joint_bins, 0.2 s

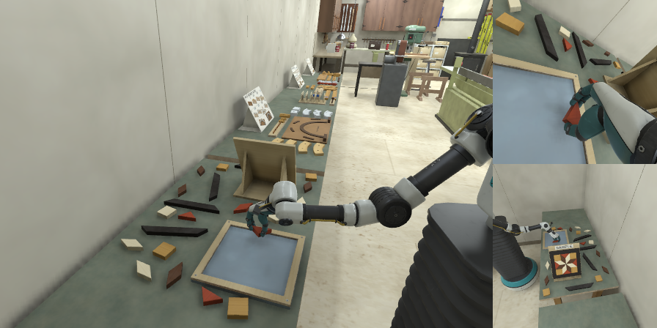R joints 37 -5 53 -33 -66 54, 624 -252 65, -1 0 -100, 72 -70 -1, 39, tips 15 20 124, 24 72 126, 6 76 125, -10 43 56, -22 42 51. Torso joints 418. Base. Camera 587 611 745, 8 -90 -43, -99 -10 1

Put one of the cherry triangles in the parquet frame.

131 127 123 126 129 132 64 128 127 128 128 128 128 128 128 128 128 127 129 128 128 128 128 128 128 128
